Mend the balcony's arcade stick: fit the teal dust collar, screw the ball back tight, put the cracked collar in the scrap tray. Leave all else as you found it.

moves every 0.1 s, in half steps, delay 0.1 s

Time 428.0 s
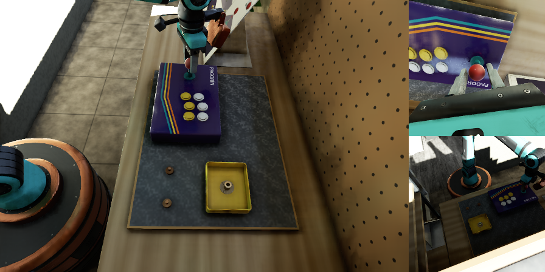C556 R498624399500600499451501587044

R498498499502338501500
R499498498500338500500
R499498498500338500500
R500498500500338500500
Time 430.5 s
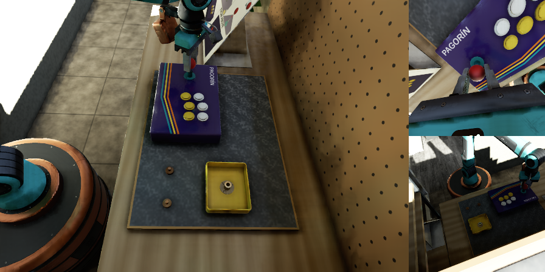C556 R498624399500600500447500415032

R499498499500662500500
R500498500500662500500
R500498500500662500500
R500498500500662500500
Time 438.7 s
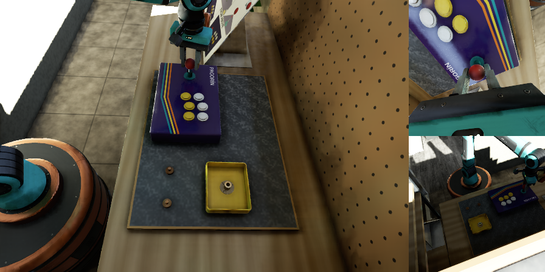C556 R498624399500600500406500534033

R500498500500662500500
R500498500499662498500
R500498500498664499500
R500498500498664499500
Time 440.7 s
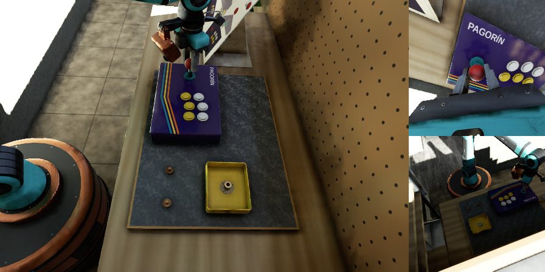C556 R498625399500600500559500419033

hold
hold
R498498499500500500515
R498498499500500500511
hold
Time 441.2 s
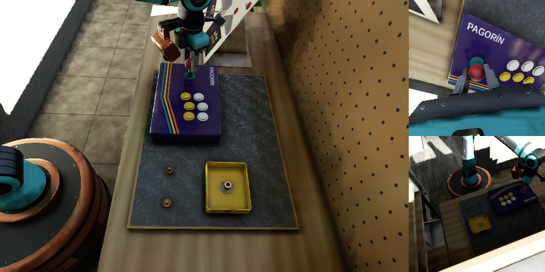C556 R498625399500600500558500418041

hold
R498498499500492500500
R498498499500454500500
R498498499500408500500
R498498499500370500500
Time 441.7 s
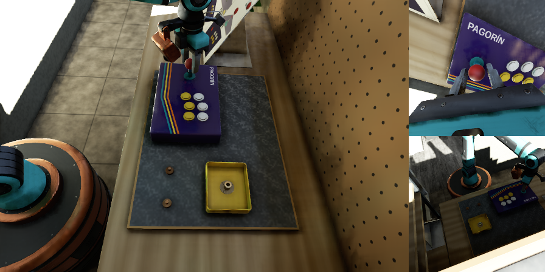C556 R498625399500600500561500421044

R499498499500350500500
R497498500500342500500
R498498501500338500500
R498496500500338500500
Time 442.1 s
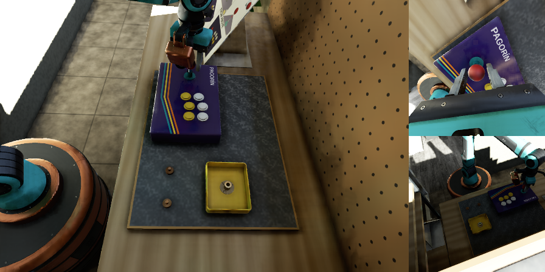C556 R498625399500600500598500478044

R498496500500338500500
R498496500500338500500
R498498499500338500500
R498498499500338500500
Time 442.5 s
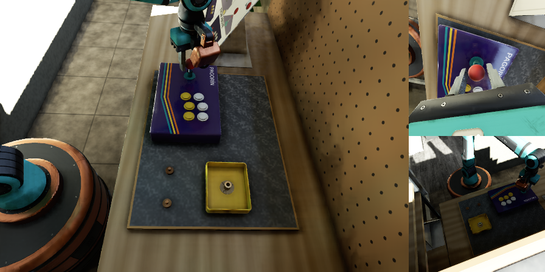C556 R498625399500600500581500558044

R499498499500338500500
R499498498500338500500
R497498499502338499500
R498498498502338500500
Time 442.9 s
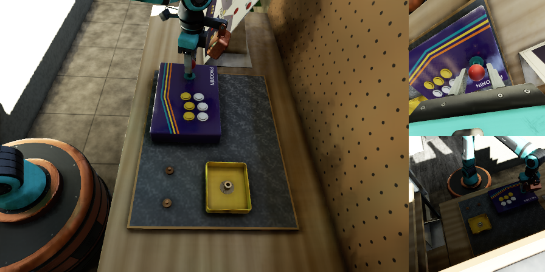C556 R498625399500600499522501598044

R498498498502338500500
R498496499500338500500
R498498499500338500500
R498498499500338500500
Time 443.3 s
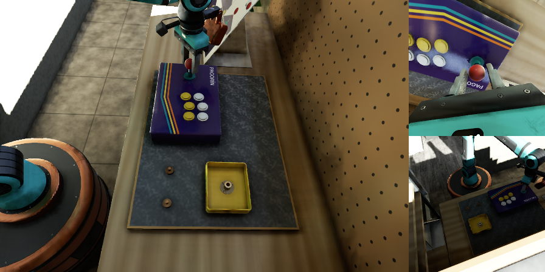C556 R498625399500600500434500575044

R499498498500338500500
R499498498500338500500
R500496500500338500500
R498496500500338500500
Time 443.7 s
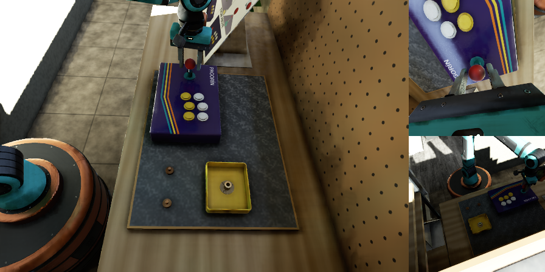C556 R498625399500600500400500501044

R498496500500338502500
R498498499499338502500
R498498499499338502500
R499498499500338500500
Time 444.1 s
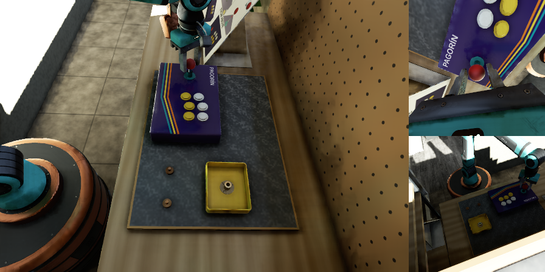C556 R498625399500600500432500427044

R499498498500344500500
R497498499500384500500
R498498500500430500500
hold
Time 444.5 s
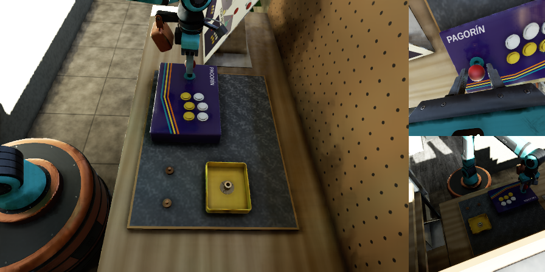C556 R498625399500600500505500400044

R498498500500490500480
hold
hold
hold
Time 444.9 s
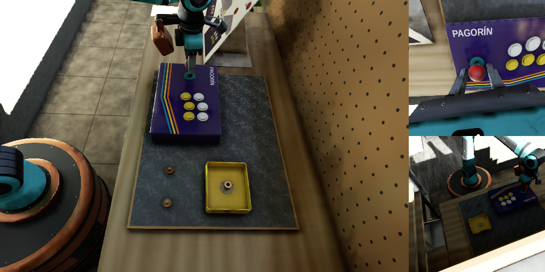C556 R498625399500600500518500402044

hold
hold
R498496500500506500500
R498496500500546500500
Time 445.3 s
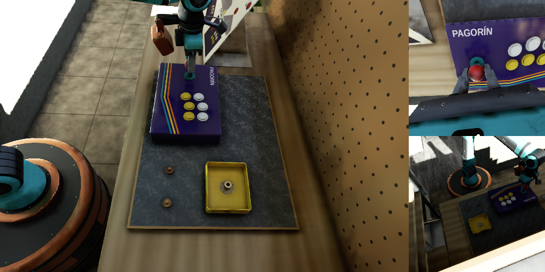C556 R498625399500600500518500402033

R498496500500592500500
R498496500500632500500
R500496500500650500500
R500496498500658500500
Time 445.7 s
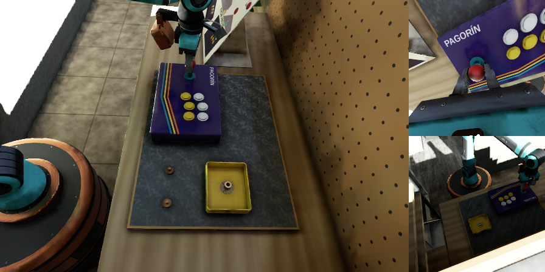C556 R498625399500600500475500403033

R499496498500660500500
R499496498500662500500
R499496499500662500500
R498496499500662500500
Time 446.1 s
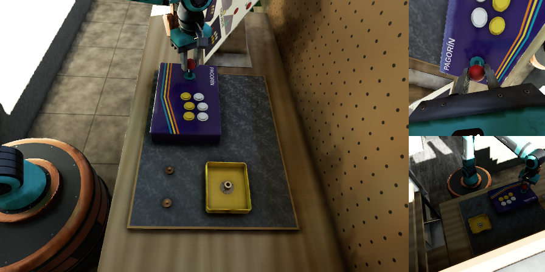C556 R498625399500600500412500453033

R498498499500662500500
R498496500500662500500
R498496500500662500500
R500496498500662500500
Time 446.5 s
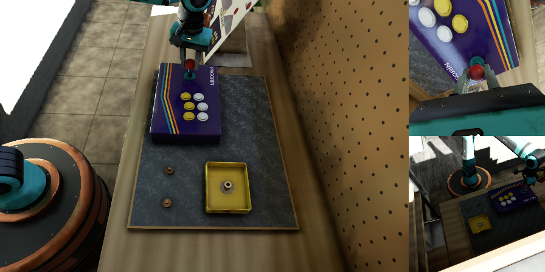C556 R498625399500600500406500534033

R499496498500662500500
R499496498500664500500
R498498499500664500500
R498496499500664500500
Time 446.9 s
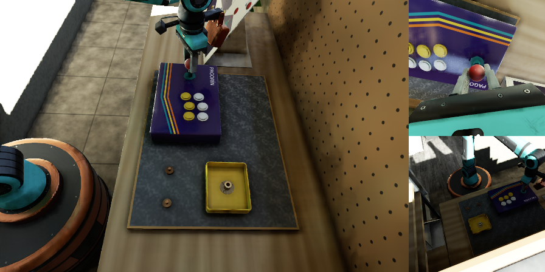C556 R498625399500600500462500592033

R498496499500662500500
R498496500500662500500
R498496500500662500500
R499496498500662500500
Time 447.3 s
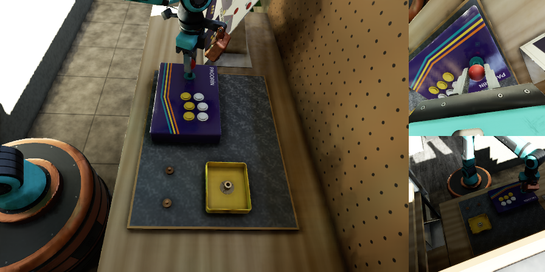C556 R498625399500600500543500590033

R499498498500662500500
R499496499500662500500
R498496499500662500500
R498496499500662500500
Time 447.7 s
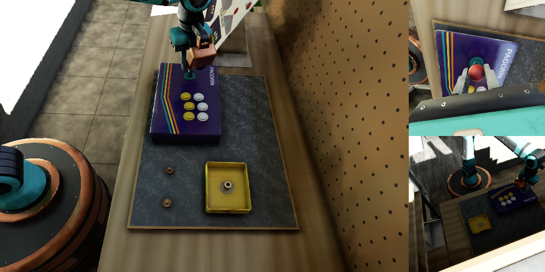C556 R498625399500600500592500538033

R498496500500662500500
R498496500500662500500
R500498498500656500500
R499496498500616500500
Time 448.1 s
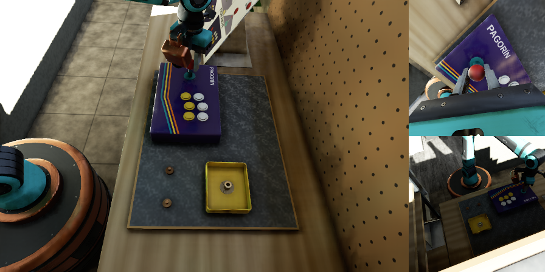C556 R498625399500600500585500448033

R499496498500570500500
hold
hold
R498496499500504500500
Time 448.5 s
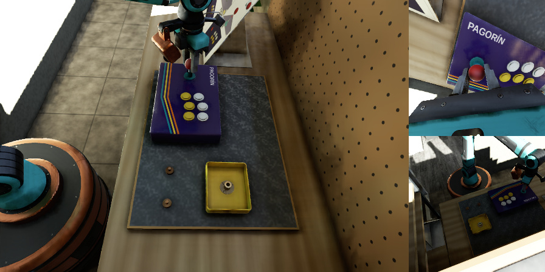C556 R498625399500600500558500419033

hold
hold
R498496499500500500514
R498496499500500500511
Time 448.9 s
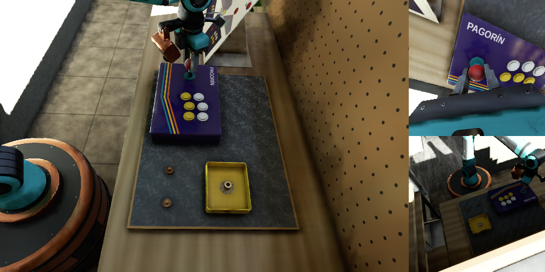C556 R498625399500600500558500418033

hold
hold
R498498499500492500500
R498498499500454500500
R498498499500408500500
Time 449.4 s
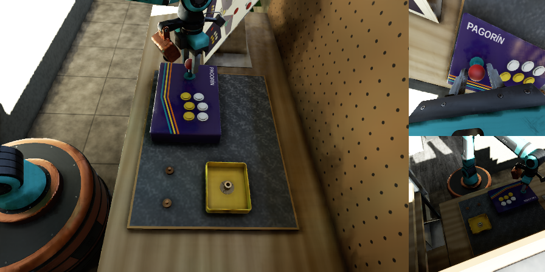C556 R498625399500600500558500418044

R498498499500370500500
R500498500500350500500
R498498501500342500500
R498498501500338500500
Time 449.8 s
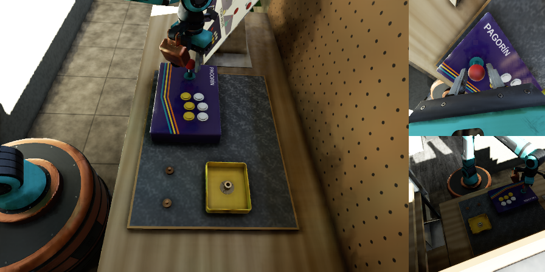C556 R498625399500600500591500459044

R498498500500338500500
R498498498500338500500
R498496498500338500500
R498496499500338500500
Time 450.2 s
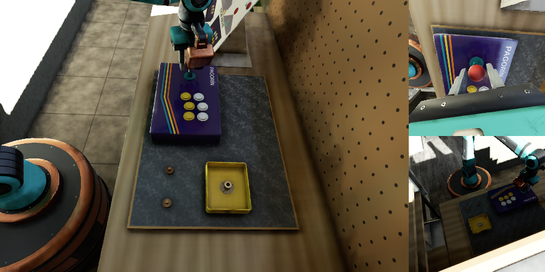C556 R498625399500600500592500540044

R498496499501338498500
R497498500501338499500
R497498499502338499500
R497498499500338500500
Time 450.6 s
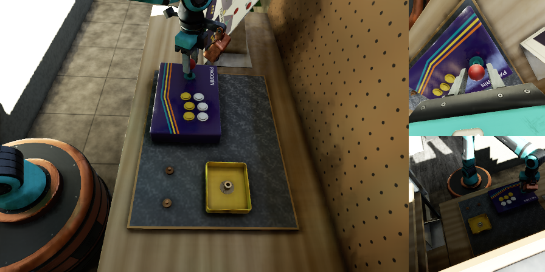C556 R498625399500600500532500595044

R498498498500338500500
R498498498500338500500
R498496499500338500500
R498496499500338500500
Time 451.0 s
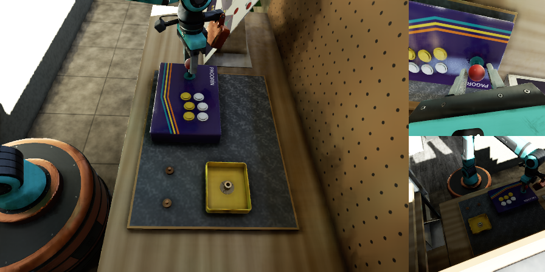C556 R498625399500600500460500592044

R500496500500338500500
R499498498501338502500
R499498498501338502500
R500498498500338502500
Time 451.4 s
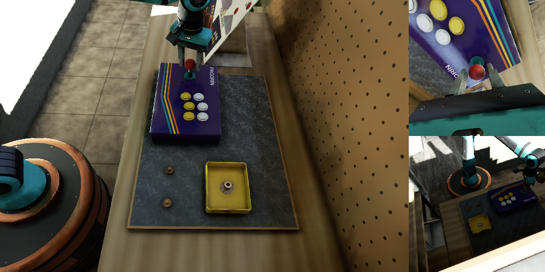C556 R498625399501600500402501522044

R498496500500338500500
R498496500500338500500
R498498499500338500500
R498498499500338500500
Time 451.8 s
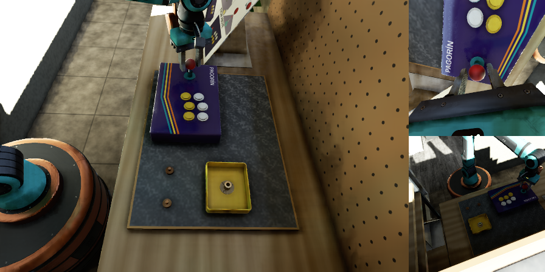C556 R498625399500600500418500442044

R499498499500338500500
R500498500500344500500
R498496501500384500500
R498498500500430500500
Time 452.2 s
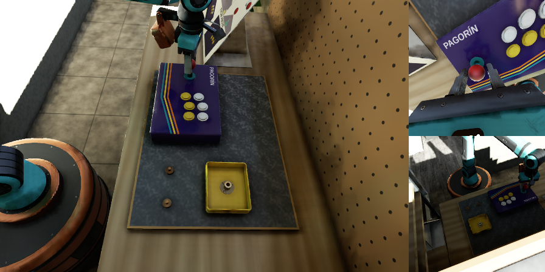C556 R498625399500600500488500401044

hold
R498498498500490500480
hold
hold
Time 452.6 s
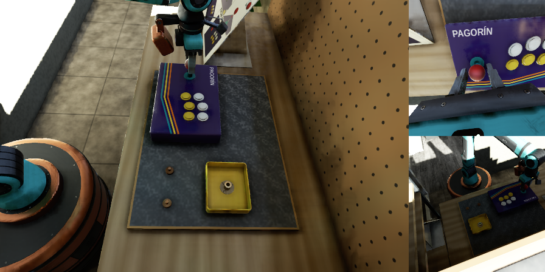C556 R498625399500600500518500402035

hold
R498496500498506500500
R498496500498544500500
R498498500498590500500
R498498500500628500500
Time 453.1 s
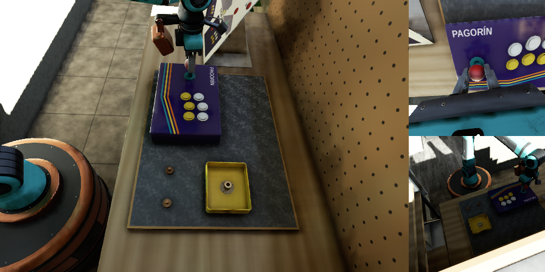C556 R498625399500600500515500401033

R498498498500648500500
R500498498500656500500
R499498498500658500500
R499498498500660500500
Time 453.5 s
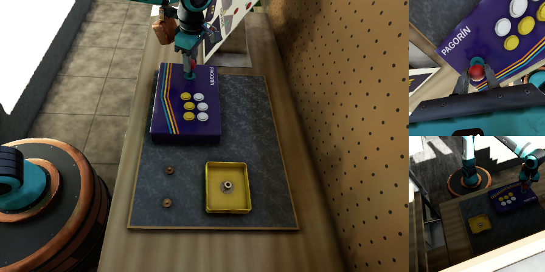C556 R498625399500600500449500414033

R499498499500660500500
R498498499500660500500
R498498499500658500500
R498498500500658500500
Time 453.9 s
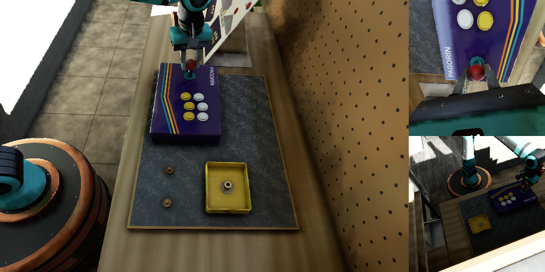C556 R498625399500600500402500480033

R498498500500658500500
R498498500500660500500
R499498498500662500500
R499498498500662500500
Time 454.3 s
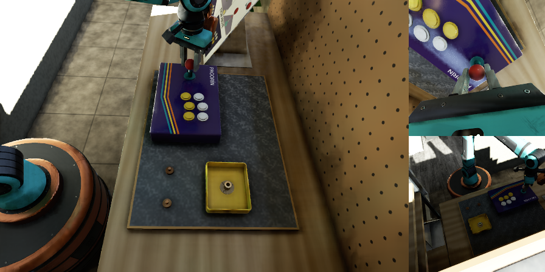C556 R498625399500600500412500548034

R499496499500656500500
R498496499500618500500
hold
hold
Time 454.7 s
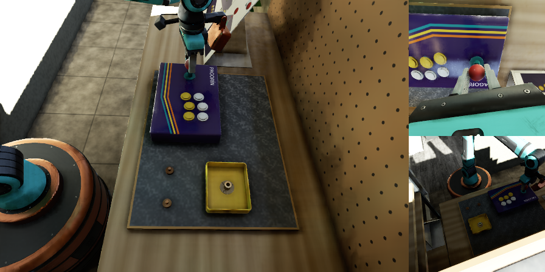C556 R498625399500600500473500596034

hold
R498498500500508500500
hold
hold
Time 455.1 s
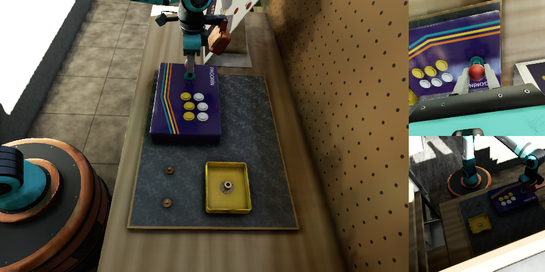C556 R498625399500600500493500600033

hold
R498498500500504500527
hold
hold
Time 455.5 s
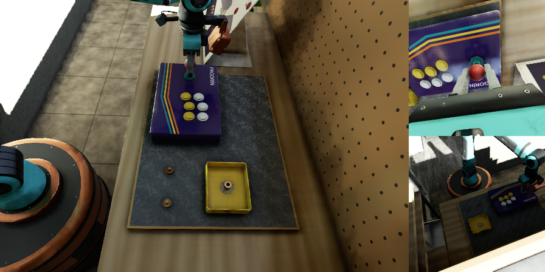C556 R498625399500600500494500600046

hold
R498496498
hold
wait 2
R500480500502494496500
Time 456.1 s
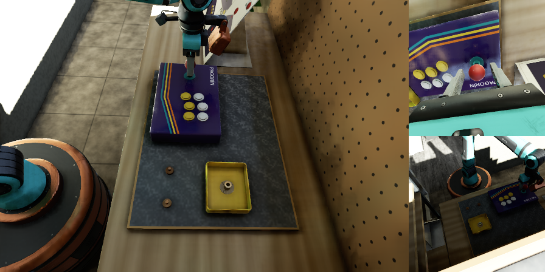C556 R498625399500600500496500600060

R500462500502488490500
R498438500505480482500
R494424498508476474500
R488426495511474467500
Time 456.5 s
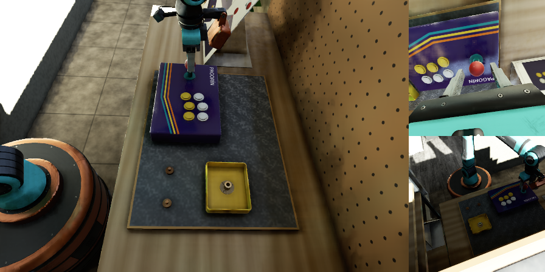C556 R498620399505600502489499599060

R481436492513476461500
R474450488513480458500
R468460486515482456500
R465466484514484454500
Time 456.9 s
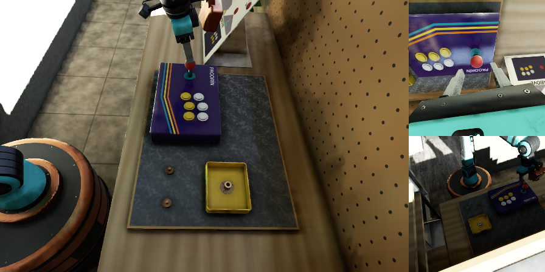C556 R496611398523597509477496597060

R463468484514484452500
R463468484511484451500
R463468485510486453500
R465470486510488457500
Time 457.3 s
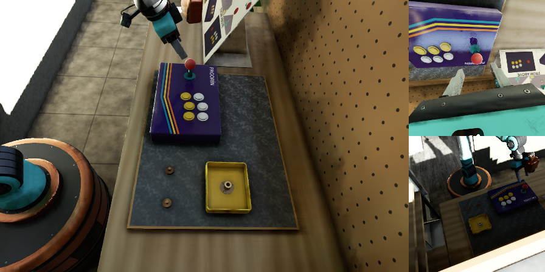C556 R491606396544588518468496595060

R469474487509490463500
R476478489507492470500
R482484491504494478500
R489490496503496486500
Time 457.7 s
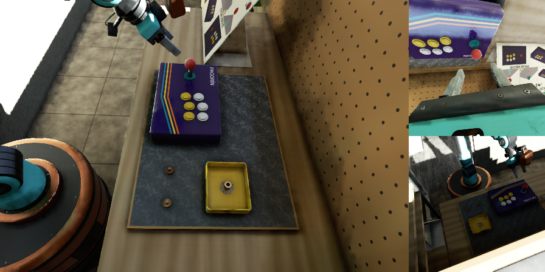C556 R487603395557578524463499593060

R493494497
hold
hold
hold
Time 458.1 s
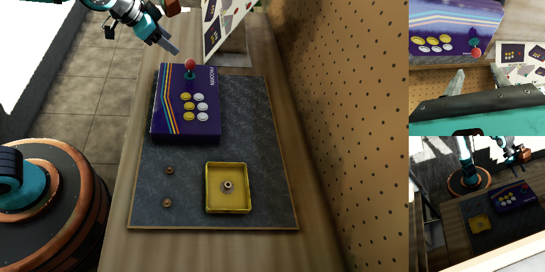C556 R485602394562574526461500592060

hold
hold
hold
hold
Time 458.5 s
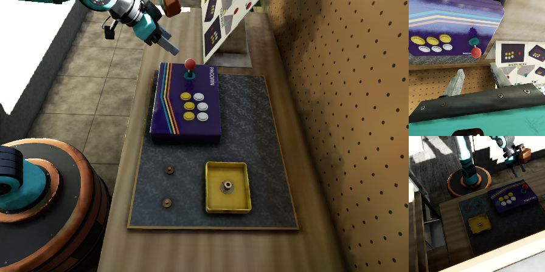C556 R485602394562574526461500592060

hold
hold
hold
hold
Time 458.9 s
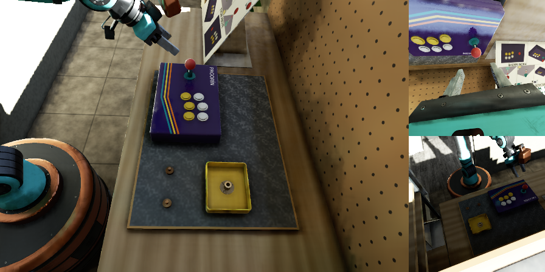C556 R485602394562574526461500592060

done
